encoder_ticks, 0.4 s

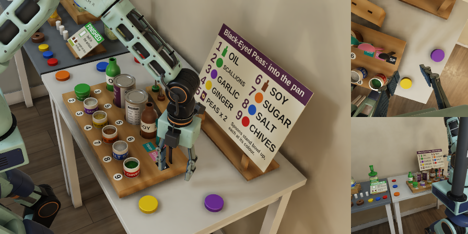R joints 17 38 -25 99 21 48 -86, 445 -295 98, -1 1 -100, 57 -82 -1, 68. Torso joints 352. Base. Camera 21 -940 951, 41 64 -65, 86 -50 5
2244,2483,1767,3171,2283,2596,1067,68,352,0,0,2048

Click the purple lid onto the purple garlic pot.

2320,2643,1776,2921,2310,2681,1054,68,352,0,0,2048
